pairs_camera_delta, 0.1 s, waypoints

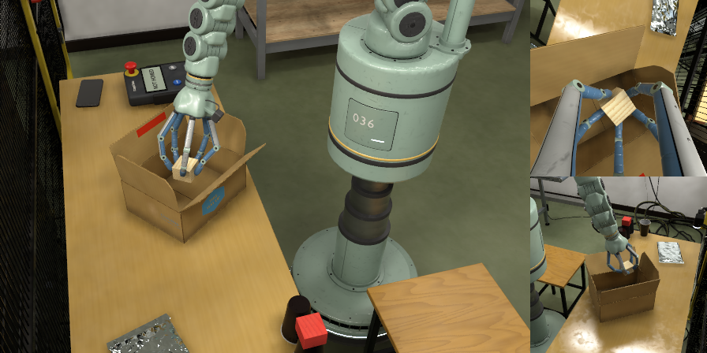R -191 -23 1336, -21 90 39, -94 -29 16, 46, tips 0 -31 191, 29 -9 191, 17 24 191, -16 22 191, -30 -10 191. Camera 1042, 2 -74 -67

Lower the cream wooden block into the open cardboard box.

position x=-11 y=+14 z=+39 rotation rx=+0.1 ry=-0.1 rz=+0.4 grip=-15 thumb thumb_x=+0 thumb_y=+13 thumb_z=-4 index index_x=-16 index_y=+0 index_z=-4 middle middle_x=-4 middle_y=-9 middle_z=-3 ring ring_x=+4 ring_y=-12 ring_z=-4 little little_x=+16 little_y=+1 little_z=-4
